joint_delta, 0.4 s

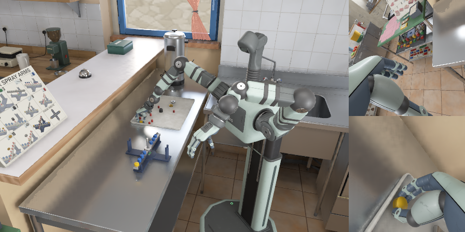R joints 137 47 -24 93 6 8 -12, 444 -588 19, 0 0 -100, 73 -68 0, 17, tips 13 25 104, 20 54 105, 5 55 105, -8 34 53. L joints 167 39 38 103 60 -24 -34, 494 266 354, 0 0 -100, -100 0 0, 81, tips 13 10 103, 18 -89 104, 3 -89 105, -11 -90 102. Torso joints 730. Base. Camera 975 1039 1005, -38 -79 -49, -90 43 0

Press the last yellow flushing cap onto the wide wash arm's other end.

R601430481609559509553485t501511497i499494498m500495498r500500498 L500501500501500501500500 B500500500
